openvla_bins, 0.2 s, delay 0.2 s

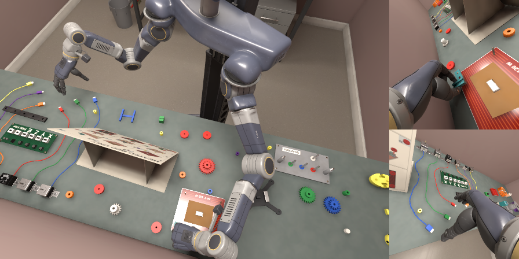R -551 -203 965, -4 47 88, -72 60 -35, 96, tips 15 -12 123, 21 106 124, 4 106 125, -13 107 122, -28 104 102. L -39 382 782, -5 46 88, 96 26 -8, 4, tips 16 -32 124, 16 -58 126, 6 -45 63, -10 -43 56, -22 -42 50. Base. Camera 921, 3 -47 -88

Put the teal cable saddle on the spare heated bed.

128 128 128 128 128 128 255 128 128 128 128 128 128 128 128 128 128 128 128 128 128 128 128 132 135 128 128 128 0 128 128 128 128 128 128 128 128 128 128 128 128 128 128 128 128 128 128
